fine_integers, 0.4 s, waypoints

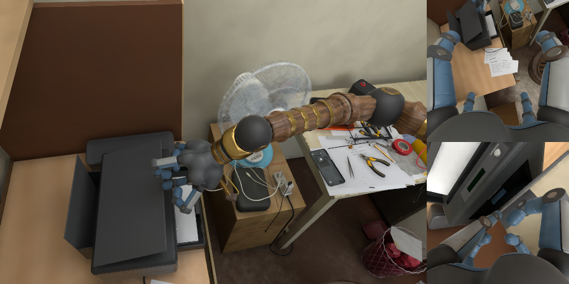R 891 95 986, 53 46 -72, 54 47 70, 16, tips 0 0 179, 34 0 132, 0 35 132, -34 0 132. L 504 456 1238, 40 -53 -75, -46 -82 34, 195, tips 0 110 179, 110 0 179, 0 -110 179, -110 0 179. Camera 656 357 1663, 25 -54 -80, -84 -53 9
89101,9472,98615,11041,24146,9781,1554,0,-50,17942,3441,14,13210,2,3464,13204,-3417,-1,13247,50436,45589,123756,25132,-5002,7318,19540,0,10979,17881,10986,1,17877,0,-10987,17877,-10987,1,17877

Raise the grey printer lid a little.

89293,9656,98209,10971,24039,9963,246,0,1276,17002,3433,45,13251,7,3474,13196,-3429,-4,13239,50552,45734,123672,25136,-5000,7320,19540,0,10979,17881,10987,1,17877,0,-10987,17877,-10987,1,17877
